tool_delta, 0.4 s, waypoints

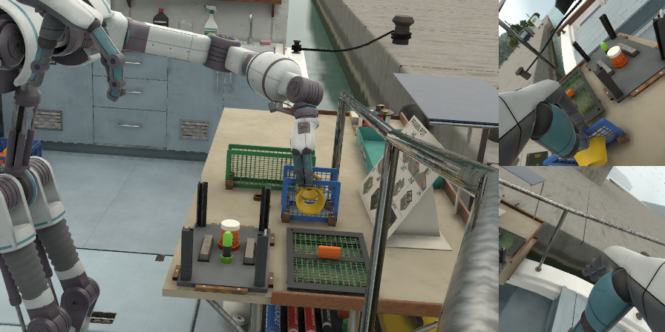R -264 243 1042, 0 100 0, 97 0 -25, 119, tips 21 -14 152, 30 130 154, 6 130 155. L 191 646 1747, 15 99 0, 5 -1 100, 1, tips 21 -47 153, 29 -68 155, 6 -68 155. Base. Camera 1659, 2 33 94, 100 -6 0

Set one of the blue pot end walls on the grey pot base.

R500500500 L489451442500500500499t502481493i500514495m501507496 B500500500
